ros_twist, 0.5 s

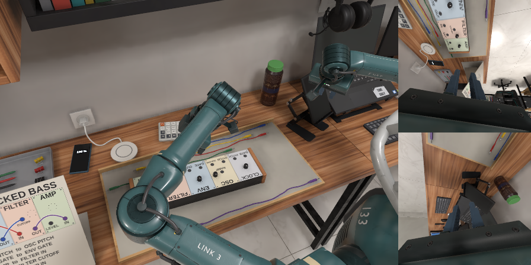R 504 -266 334, 25 -45 -86, 89 46 1, 23. L 504 253 325, 24 46 -86, -88 47 1, 23. Base. Camera 24 444 919, 62 -32 -71, -46 -89 0

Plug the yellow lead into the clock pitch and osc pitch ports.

right_twist: {linear: {x: 0.000, y: 0.000, z: 0.000}, angular: {x: 0.00, y: 0.00, z: 0.00}}
right_gripper: {position: 0.023}
left_twist: {linear: {x: 0.000, y: 0.000, z: 0.000}, angular: {x: 0.00, y: 0.00, z: 0.00}}
left_gripper: {position: 0.023}
cmd_vel: {linear: {x: 0.061, y: 0.158}, angular: {z: -0.116}}
